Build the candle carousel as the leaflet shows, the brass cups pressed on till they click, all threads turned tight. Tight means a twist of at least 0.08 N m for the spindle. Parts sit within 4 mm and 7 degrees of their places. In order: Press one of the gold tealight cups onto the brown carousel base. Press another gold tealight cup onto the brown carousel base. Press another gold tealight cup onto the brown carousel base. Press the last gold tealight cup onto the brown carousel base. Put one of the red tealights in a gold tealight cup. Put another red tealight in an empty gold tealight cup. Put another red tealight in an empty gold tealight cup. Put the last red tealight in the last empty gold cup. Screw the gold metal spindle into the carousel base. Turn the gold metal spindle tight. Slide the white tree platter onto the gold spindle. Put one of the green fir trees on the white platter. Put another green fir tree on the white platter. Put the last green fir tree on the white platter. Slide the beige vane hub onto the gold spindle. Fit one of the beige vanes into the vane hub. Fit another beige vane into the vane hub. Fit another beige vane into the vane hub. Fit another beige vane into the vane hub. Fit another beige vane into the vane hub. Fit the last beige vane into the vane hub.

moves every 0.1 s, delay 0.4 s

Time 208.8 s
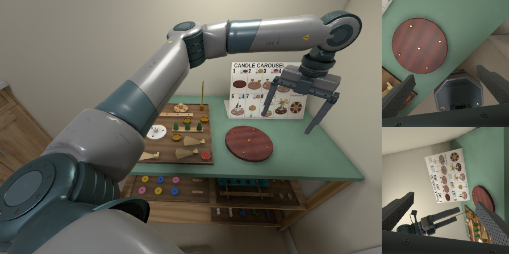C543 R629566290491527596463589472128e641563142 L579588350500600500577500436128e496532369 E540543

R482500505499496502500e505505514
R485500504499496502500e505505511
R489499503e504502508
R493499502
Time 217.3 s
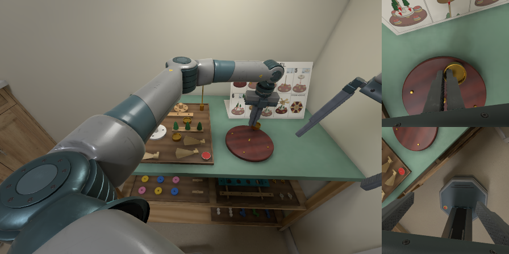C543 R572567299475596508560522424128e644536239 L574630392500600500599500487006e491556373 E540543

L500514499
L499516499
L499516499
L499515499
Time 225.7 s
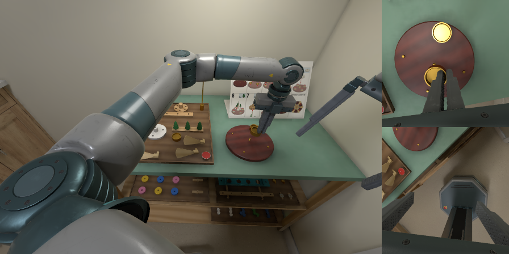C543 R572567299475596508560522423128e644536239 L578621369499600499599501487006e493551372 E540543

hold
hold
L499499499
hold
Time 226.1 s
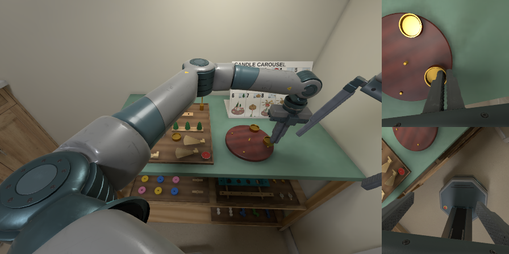C543 R572567299475596508560522424128e644536239 L590628363500600500599500487006e505556367 E540543

hold
hold
hold
L498499500
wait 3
L498501499
L498504499
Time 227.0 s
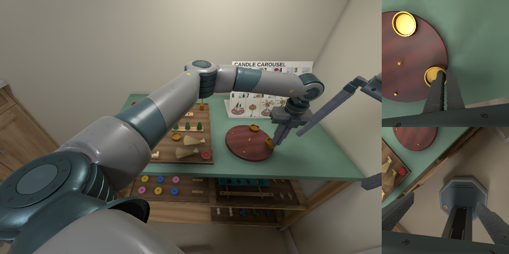C543 R572567299475596508560522424128e644536239 L591629362500600500599500487006e506556366 E540543

L498509500
L498512500e504506498
L498515500e504508498
L499516499e503508498
L499517499
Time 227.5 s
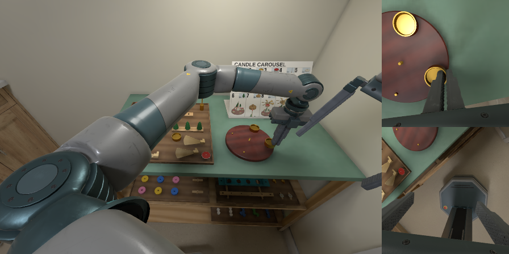C543 R572567299475596508560522424128e644536239 L591630362500600500599500487006e506557366 E540543

L499516499
L499516499
hold
L498510499
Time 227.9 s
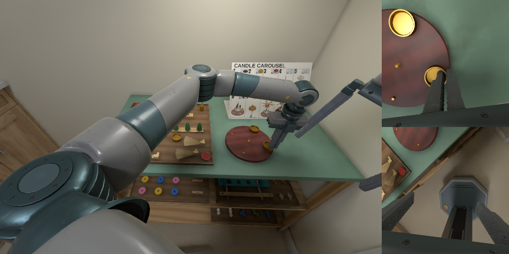C543 R572568299475596508560522423128e644537239 L591635362500600500599500487006e506560366 E540543

L498504499
L498499499
L498496499
L498495499
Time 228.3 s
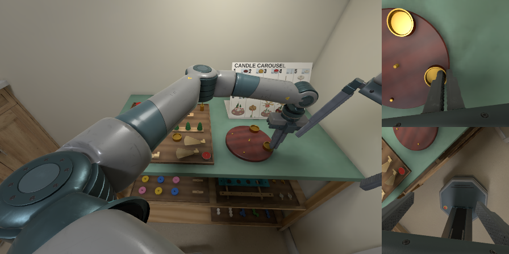C543 R572568300475596508560522424128e645537240 L592636363501600501599499487006e507560367 E540543

hold
hold
hold
hold
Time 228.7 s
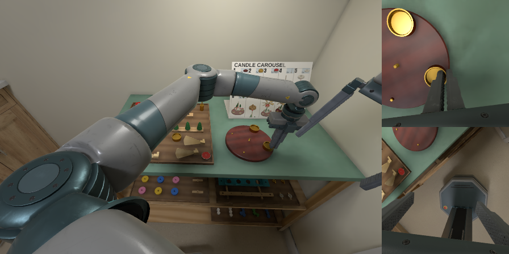C543 R572568299475596508560522423128e644536239 L591635362500600500599500487006e506559366 E540543

hold
L499497500
L499499500500500500511
hold
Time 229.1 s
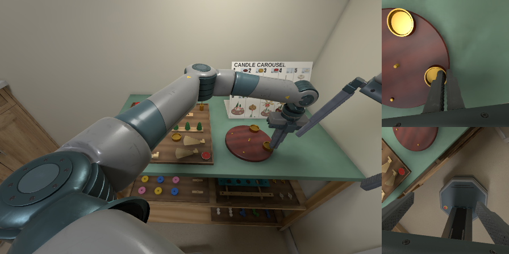C543 R572568299475596508560522424128e644536239 L591635362500600500599500487006e505559366 E540543

hold
L499501499
L499499499
L499490499
L495480500
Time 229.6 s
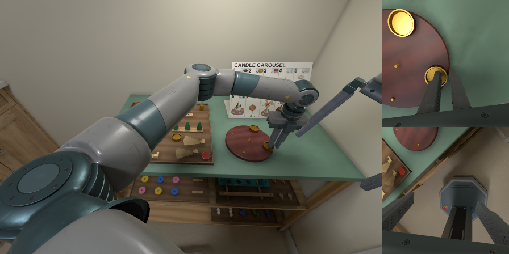C543 R572568299475596508560522424128e644536239 L591635362501600500599499487017e505559366 E540543

L478477503
L457482506
L440490509
L433495510
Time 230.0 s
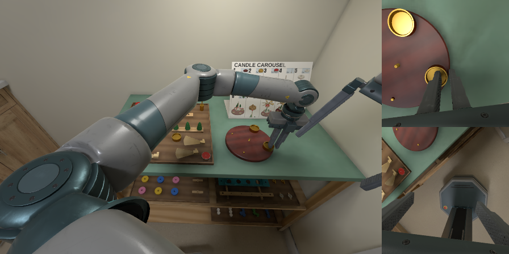C543 R572568299475596508560522424128e644536239 L591634362500600500599500487017e505559366 E540543

L431497510
L431497510
L431497510
L431497510
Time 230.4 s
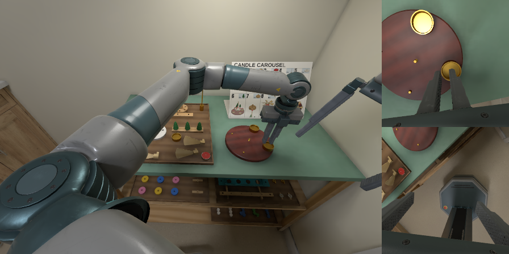C543 R572568299475596508560522424128e644536239 L580628364501600500599499487017e494555371 E540543

L430498510e435497506
L430498510
L430498510
L431498509
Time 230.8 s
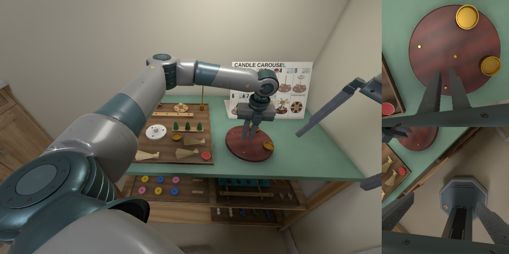C543 R572568299475596508560522424128e644536239 L558628367501600501599499487017e472555377 E540543

L431498509
L432498509
L432497510
L432497510e437499481
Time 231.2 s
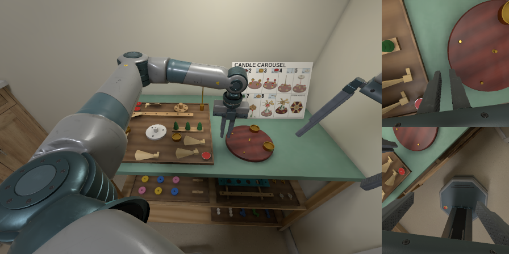C543 R572568299475596508560522424128e644536239 L535627371501600500599499487017e449554378 E540543

L432497510e438498477
L433497509e441498474
L438498508500500501500e447500474
L445498507e455500475
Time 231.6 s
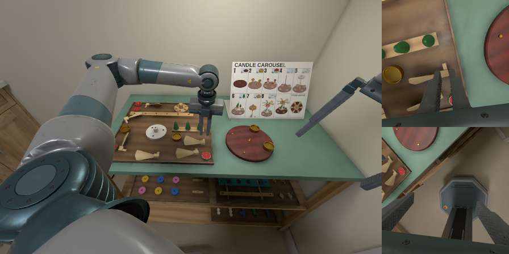C543 R572567299475596508560522424128e645536239 L512626374501600500599499487017e426554374 E540543

L457498505
L469498503
L483498501
L492499500
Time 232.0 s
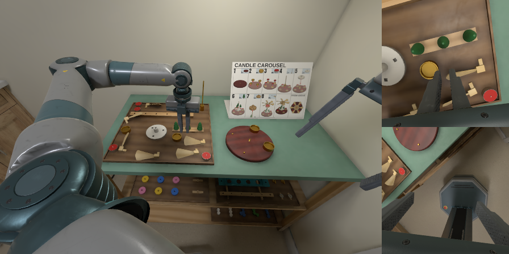C543 R572568299475596508560522424128e645536239 L490626378501600500599499487017e405554365 E540543

hold
hold
hold
hold
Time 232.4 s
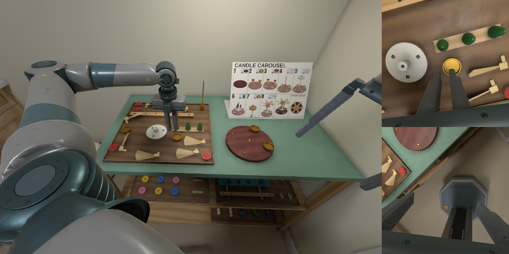C543 R572568299475596508560522424128e645537239 L478626380501600500599499487017e395554359 E540543

hold
L501498498
L502498498
hold
L501499499
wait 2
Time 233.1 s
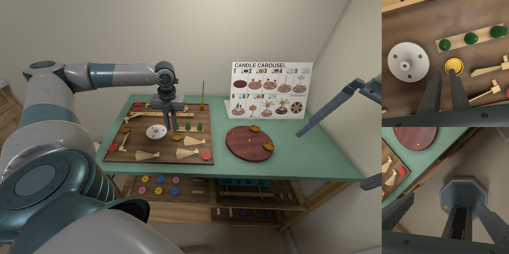C543 R572568299475596508560522423128e645537239 L477626380500600500599500487017e395554358 E540543

L500507499
L500515499
L500524499
L500528500
L500526500
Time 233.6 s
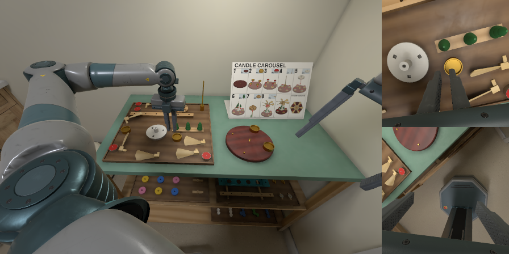C543 R572568299475596508560522423128e645537239 L477626380500600500599500487017e395554359 E540543

L500520499
L500512499
hold
hold
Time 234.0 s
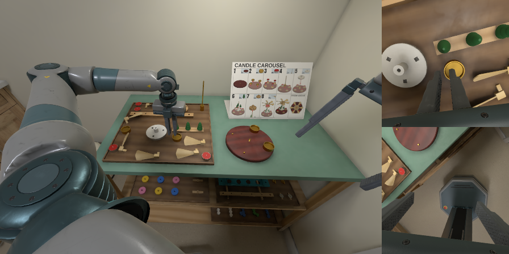C543 R572568299475596508560522423128e645537239 L477634380500600500599500487017e395556359 E540543

hold
L500499499500500500483
hold
hold
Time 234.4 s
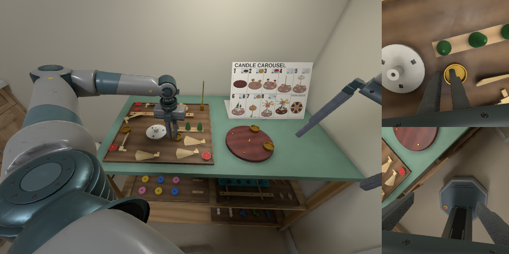C543 R572568299475596508560522423128e645537239 L477639380500600500599500487017e396557359 E540543

hold
L500497499
L500488499
L500476499
L503460499
L509450499
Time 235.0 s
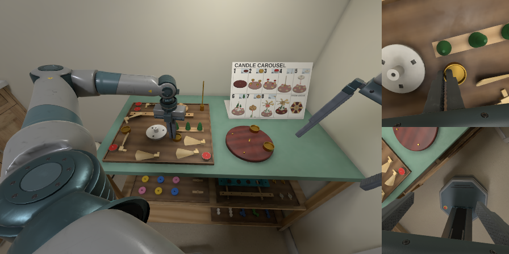C543 R572568299475596508560522423128e645537239 L477639380500600500599500487006e396557359 E540543

Re500501500 L527458500e525488516
L546472501
L561487503
L567494503
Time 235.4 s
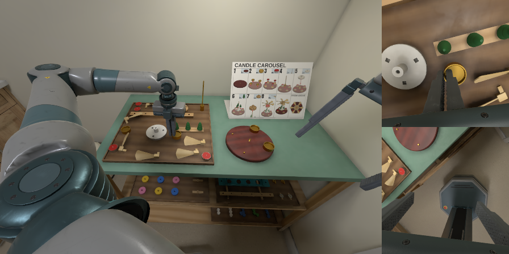C543 R572568299475596508560522423128e645537239 L478632380500600500599500487006e395556359 E540543

L568497503
L568498502
R499499498 L568500502
L568503503e569500517
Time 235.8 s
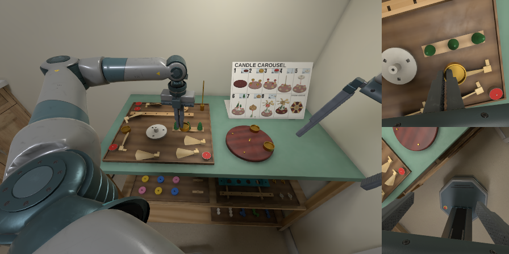C543 R572567299475596508560522423128e645536239 L490621381500600500599500487005e406552366 E540543

L567507503e568502513
L566511503e567504509
L559515502e560508506
L551517501e552508503
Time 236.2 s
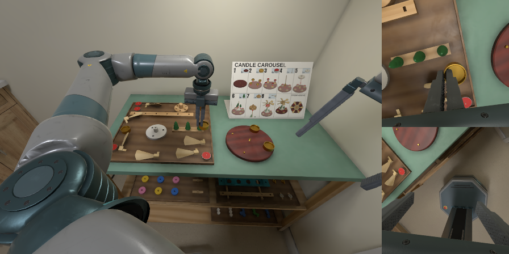C543 R572567299475596508560522423128e645536239 L512621383500600499599500487005e428552374 E540543

L538515501
L527512501
L514507500
hold
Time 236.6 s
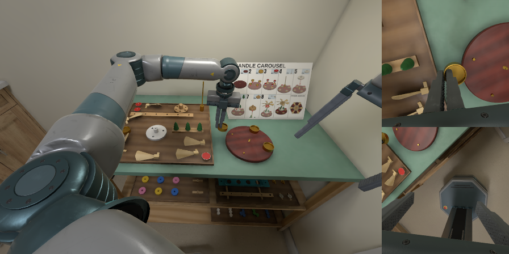C543 R572569299475596508560522423128e644537239 L532625384499600499599501487005e450554378 E540543

L501500499
hold
hold
L500503499
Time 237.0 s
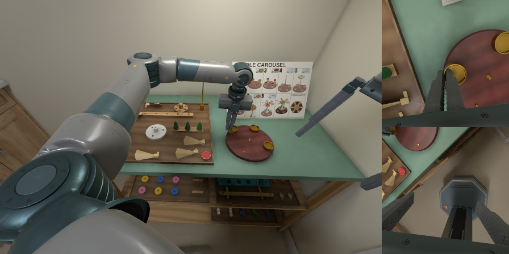C543 R572567299475596508560522423128e644536239 L545629385500600500599500487005e460555378 E540543

L500508499
L500512499
L500513499
L500514499
L500515499
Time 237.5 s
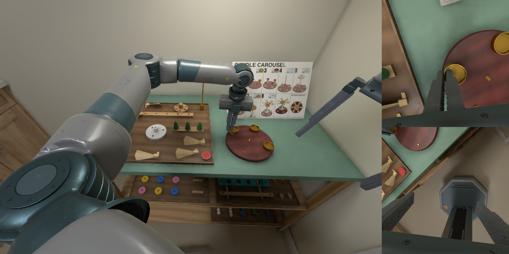C543 R572567299475596508560522424128e644536239 L545630385500600500599500487006e460555378 E540543

L500514499
L500516499
hold
hold
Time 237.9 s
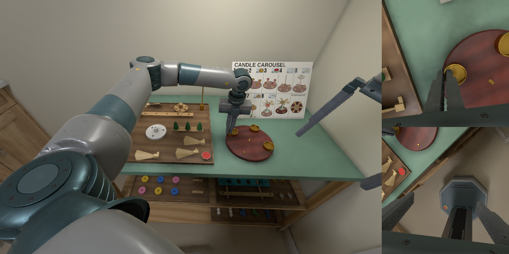C543 R572567299475596508560522423128e644536239 L545635385500600500599500487006e461557378 E540543

L499510499
L499504499
L499499499
L499496499
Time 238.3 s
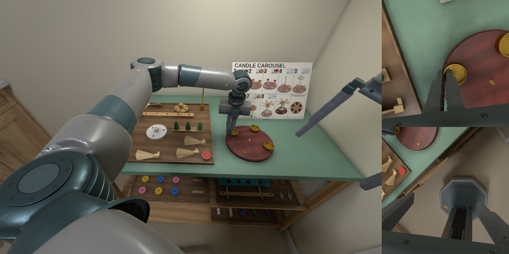C543 R572568300475596508560522424128e645536240 L546635386501600500599499487006e462559379 E540543

L500495499
hold
hold
hold
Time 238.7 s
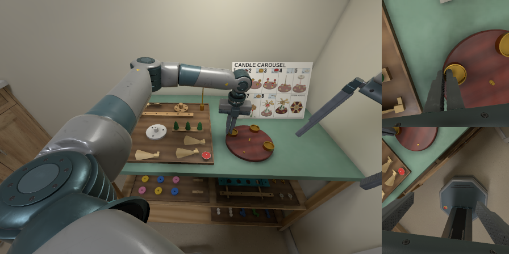C543 R572568300475596508560522423128e644536240 L546635385500600500599500487006e461558378 E540543

L500497498
L500499498500500500511
hold
hold
L499501499
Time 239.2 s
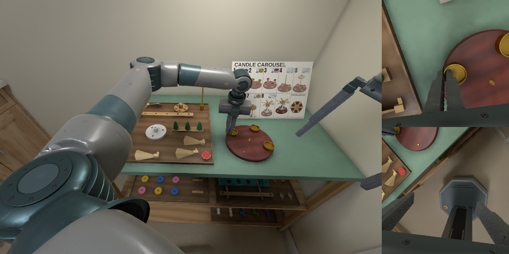C543 R572567299475596508560522423128e644536239 L545635385500600500599500487006e461558378 E540543

L499499499
L499489499
L496477499
L481467500500497500500
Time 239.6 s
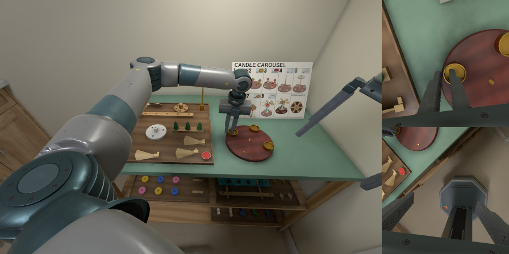C543 R572567299475596508560522424128e644536239 L546635385500600500599500487017e461558378 E540543

L462465502500495500500
L446466503500493500500
L438470504500493500500
L434476504500493500500
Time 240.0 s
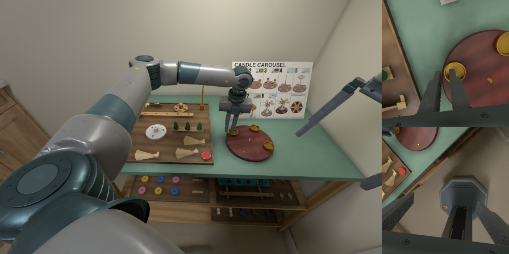C543 R572567299475596508560522423128e644536239 L545632385500600500599500487017e460557378 E540543

L433482504500493501500e438492489
L432487504500492501500e440493486
L431491503499491501500
L430494503499491501500
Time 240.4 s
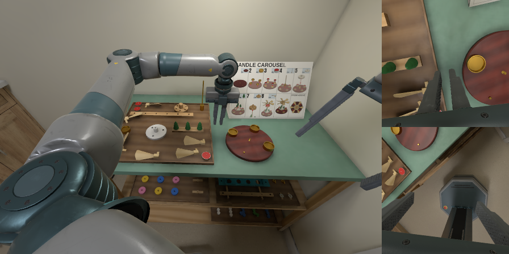C543 R572567299475596508560522424128e644536239 L528620386501600500600499494017e445552378 E540543

L430496503499491500500
L431497504500491500500
L431498504500492501500
L431499503500492501500
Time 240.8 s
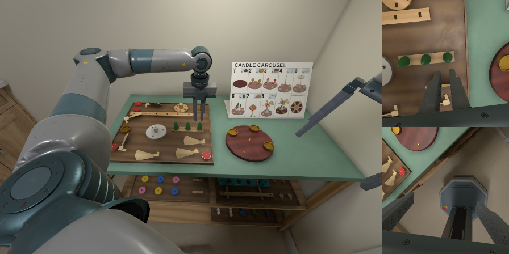C543 R572568299475596508560522424128e644536239 L505616388500600500600500504017e424550373 E540543

L430500504500491501500
L430501504500490500500
L430503504500490501500
L431505503500491501500
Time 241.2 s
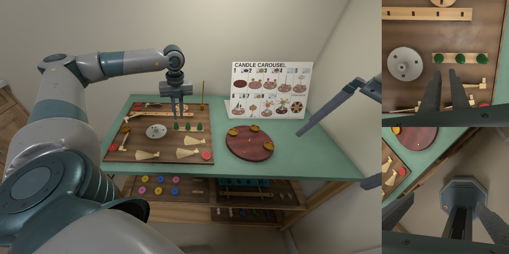C543 R572567299475596508560522424128e645536239 L482615390501600500599499514017e403551364 E540543

L431508503500492501500
L432511504500493500500
L433513504500493500500
Re500501501 L438515503500493501500e474505467
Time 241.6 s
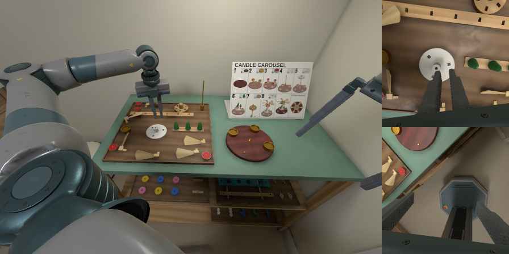C543 R572567299475596508560522424128e645536239 L459616391501600500597499525017e386553351 E540543

L446515503500494501500
L459513502500495501500
L471510501
L483506500
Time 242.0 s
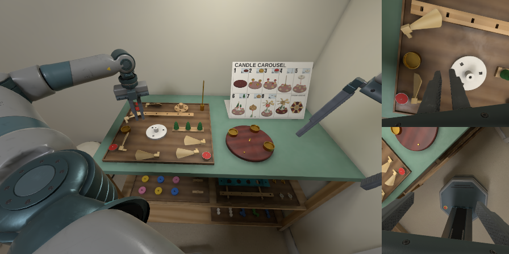C543 R572567299475596508560522423128e645536239 L436621393501600500594499533017e373554338 E540543

L492502499501499500500
hold
hold
L500498499
